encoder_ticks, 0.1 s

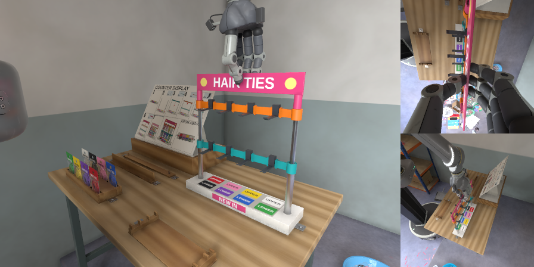R joints 24 29 -5 93 -14 62 -20, 592 -285 373, 8 -5 -100, 89 -45 10, 0, tips 0 -12 175, 30 10 177, 0 10 177, -30 9 178. Torso joints 868. Base. Camera -41 -343 375, 93 26 -25, 26 -96 -1
2321,2374,1987,3102,1889,2758,1819,0,0,-12,175,30,10,177,0,10,177,-30,9,178,868,0,0,2048

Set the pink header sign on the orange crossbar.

2321,2376,1987,3101,1888,2759,1819,0,0,-9,177,30,30,184,0,19,181,-30,20,183,868,0,0,2048
